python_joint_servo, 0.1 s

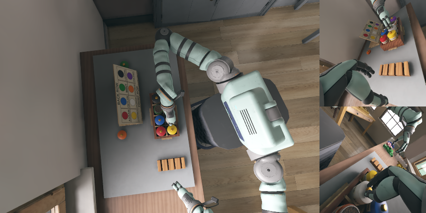R joints 64 74 -38 137 113 -74 18, 388 -124 111, 1 0 -100, 21 98 0, 6, tips 13 31 104, 18 49 105, 3 48 105. L joints 86 92 -59 123 125 -63 9, 468 202 164, 0 0 -100, -50 87 0, 59, tips 13 -3 105, 18 -75 105, 3 -75 105. Torso joints 140. Base. Camera 469 -70 1105, -5 -13 -99, -93 38 0
right.servo_j([1.114, 1.293, -0.658, 2.388, 1.979, -1.295, 0.306])
right.gripper.move(0.006)
right.move_thumb(0.013, 0.031, 0.104)
right.move_index(0.018, 0.049, 0.105)
right.move_middle(0.003, 0.048, 0.105)
left.servo_j([1.507, 1.605, -1.032, 2.154, 2.182, -1.097, 0.152])
left.gripper.move(0.059)
left.move_thumb(0.013, -0.003, 0.105)
left.move_index(0.018, -0.075, 0.105)
left.move_middle(0.003, -0.075, 0.105)
torso.move(0.140)
base.move(0.000, 0.000, 0.000)

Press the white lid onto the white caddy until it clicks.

right.servo_j([1.106, 1.291, -0.658, 2.388, 1.971, -1.289, 0.301])
right.gripper.move(0.005)
right.move_thumb(0.013, 0.030, 0.104)
right.move_index(0.018, 0.050, 0.105)
right.move_middle(0.003, 0.049, 0.105)
left.servo_j([1.510, 1.606, -1.030, 2.155, 2.185, -1.100, 0.154])
left.move_thumb(0.013, -0.003, 0.104)
